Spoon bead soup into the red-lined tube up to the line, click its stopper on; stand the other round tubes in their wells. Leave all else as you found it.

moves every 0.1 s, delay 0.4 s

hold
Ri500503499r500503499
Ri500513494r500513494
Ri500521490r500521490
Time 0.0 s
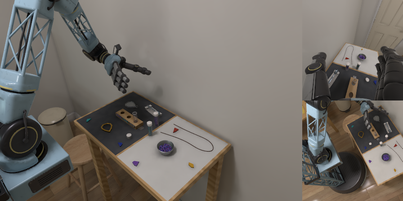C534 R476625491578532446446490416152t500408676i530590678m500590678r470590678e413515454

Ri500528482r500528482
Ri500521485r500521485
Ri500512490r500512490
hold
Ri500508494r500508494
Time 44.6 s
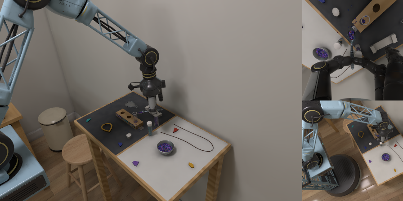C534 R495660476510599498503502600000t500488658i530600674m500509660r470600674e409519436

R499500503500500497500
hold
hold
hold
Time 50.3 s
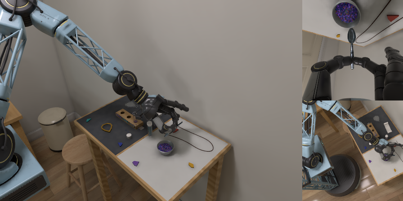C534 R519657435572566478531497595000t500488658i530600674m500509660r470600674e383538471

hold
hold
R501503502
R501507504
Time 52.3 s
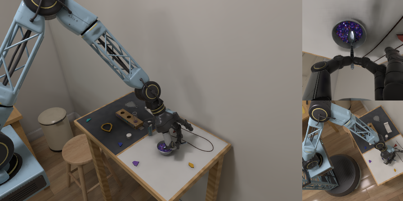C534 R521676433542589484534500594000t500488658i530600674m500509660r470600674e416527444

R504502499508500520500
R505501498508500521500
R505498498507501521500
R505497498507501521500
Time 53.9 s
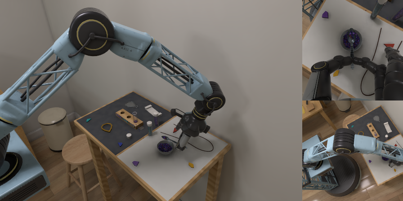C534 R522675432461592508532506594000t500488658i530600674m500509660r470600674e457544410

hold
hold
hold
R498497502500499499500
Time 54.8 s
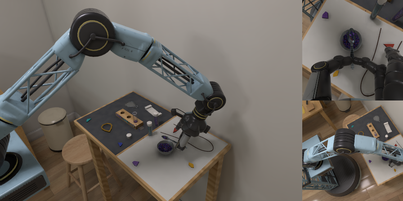C534 R522675433460591508532506595000t500488658i530600674m500509660r470600674e457545411

R476474542498491487500
R473479545497490486500
R472485547497490485500
R471489547498490484500
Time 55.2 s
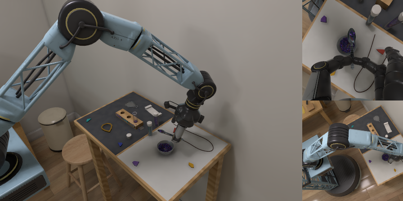C534 R517669440468595506527504596000t500488658i530600674m500509660r470600674e448536414

R470496547498490485500
R470502545498490485500
R474505542499492484500
R478504536499494484500
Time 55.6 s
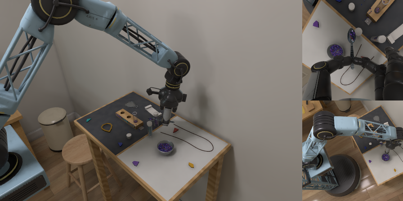C534 R507660457487599500515502599000t500488658i530600674m500509660r470600674e431524420

R485501527500497485500
R491500520500499487500
R496498512501500491500
R497498507500500494500
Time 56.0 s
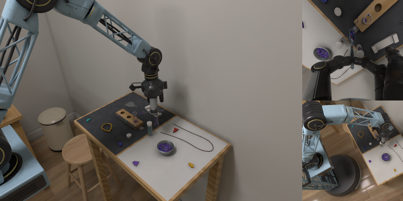C534 R496660475508600498503502600000t500488658i530600674m500509660r470600674e416518428

hold
hold
hold
hold
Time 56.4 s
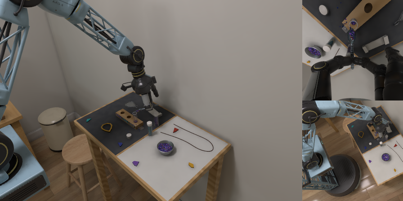C534 R491660484525597499501501600000t500488658i530600674m500509660r470600674e405516434

hold
hold
R499500500500500498500
R498499500500500496500
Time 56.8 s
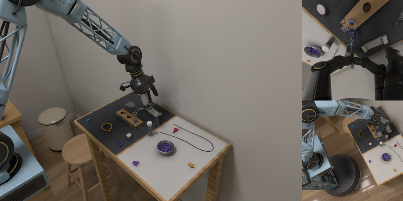C534 R491660484528596499501501600000t500488658i530600674m500509660r470600674e403516435

R495497500500500493500
R494496499500499490500
R493496498500499489500
R493496499500500489500
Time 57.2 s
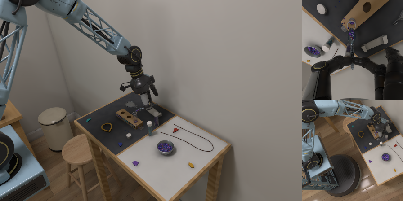C534 R491660484528596499501501600000t500488658i530600674m500509660r470600674e403516435

R494496500500500489500
R495495500500500489500
R495495500500500490500
R495496500500500490500
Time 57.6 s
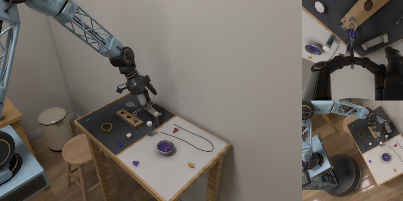C534 R489659484539592500500500600000t500488658i530600674m500509660r470600674e395514437

R496497500500500491500
R495497500500500491500
R495496499500500490500
R494496499500500490500
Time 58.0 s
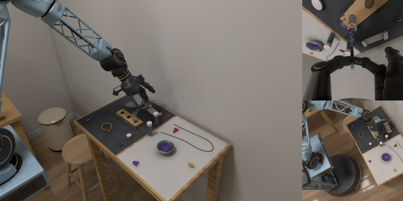C534 R487657484551586501500499600000t500488658i530600674m500509660r470600674e382515444

R494495501500500490500
R495496499500500489500
R494496500500500488500
R492496500500500487500
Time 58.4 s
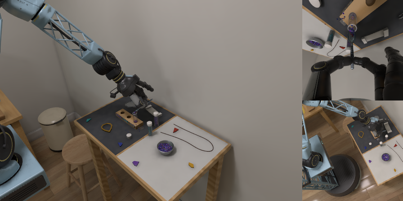C534 R486656483561579502500498600000t500488658i530600674m500509660r470600674e367519453

R492495500500500487500
R492495499500500487500
R493496500500500488500
R495498500500500491500
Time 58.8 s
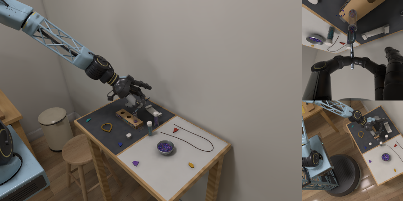C534 R484654483572570503499497600000t500488658i530600674m500509660r470600674e348530465

R497499499500500494500
hold
hold
hold
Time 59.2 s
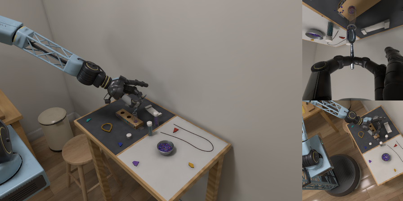C534 R481651483582557504499496600000t500488658i530600674m500509660r470600674e327550477

hold
hold
hold
hold
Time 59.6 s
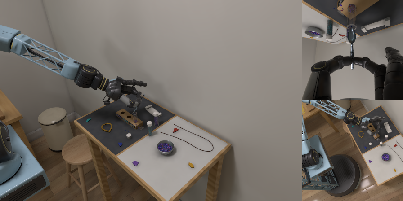C534 R480651483585553504498495600000t500488658i530600674m500509660r470600674e321557479

R502499500500500502500
R504497500499500505500
R508494498499501508500
R510492496500501509500
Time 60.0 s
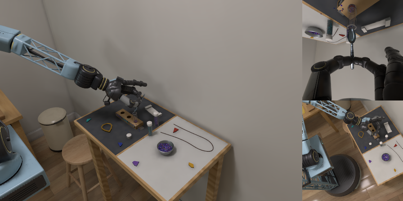C534 R480651483585553504498495600000t500488658i530600674m500509660r470600674e321558480

R513489491500502509500
R520485478500504506500
R526483464500506503500
R531486455500508501500
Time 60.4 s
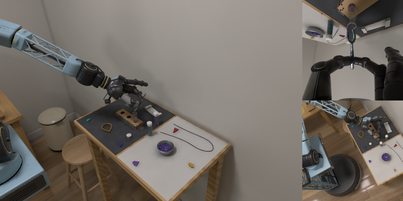C534 R481650483582557503499497600000t500488658i530600674m500509660r470600674e327548476

R532490452500509501500
R533495450500509501500
R533500450500509500500
R533506450500509500500
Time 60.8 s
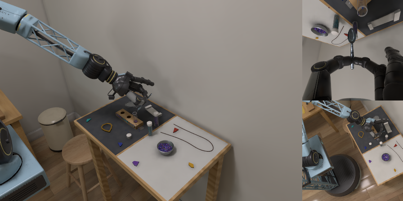C534 R489645475577564499504497600000t500488658i530600674m500509660r470600674e343532466

R532514452500509500500
R530522454500509500500
R527531459500508500500
R522536466500506500500
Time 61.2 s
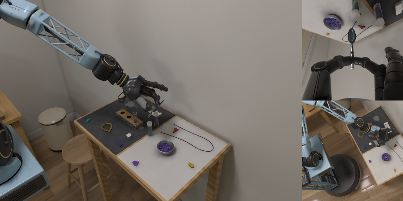C534 R502643456575565490516497599000t500488658i530600674m500509660r470600674e358529465

R518536472500505500500
R512527480500503500500
R507516489500502500500
R502506495
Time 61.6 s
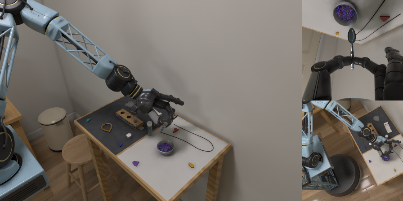C534 R515651438574565480528497596000t500488658i530600674m500509660r470600674e375536471

R500502499
hold
hold
hold
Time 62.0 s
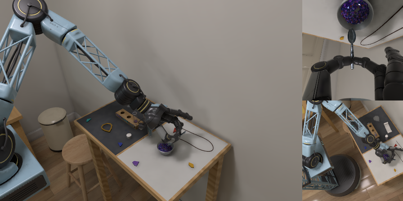C534 R521662429572565476533497594000t500488658i530600674m500509660r470600674e386546478

R500505500
R499510500
R499516500
R499517501500500501500
R500515500502500505500
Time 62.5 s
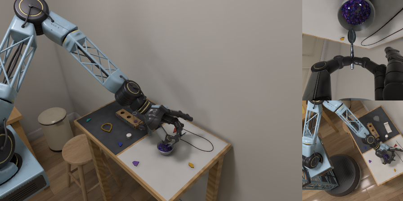C534 R521663429572565476533497594000t500488658i530600674m500509660r470600674e386547478

R501510500503500508500
R501507497504500510500
R500507499503500511500
R501505500504500511500
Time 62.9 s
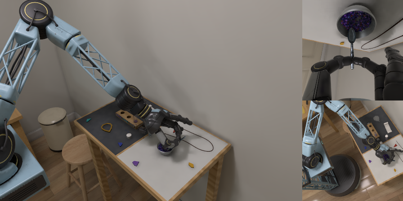C534 R521669429572566476533498594000t500488658i530600674m500509660r470600674e388552481

R501505499504500511500
R500504499504500510500
R500504500503500509500
R499505500503500509500
